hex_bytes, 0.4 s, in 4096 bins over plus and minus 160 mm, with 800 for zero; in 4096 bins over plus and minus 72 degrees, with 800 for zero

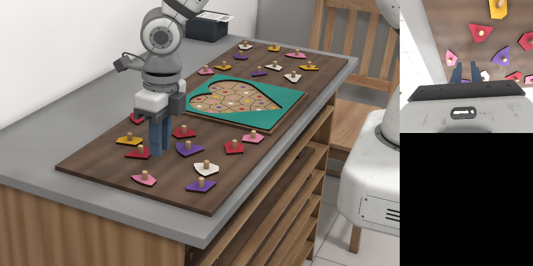R -51 552 1077, 0 100 0, 45 0 89, 20. Camera 617, 2 44 90, 100 -4 0

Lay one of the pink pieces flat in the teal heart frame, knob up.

82A64A82280280680ED0E
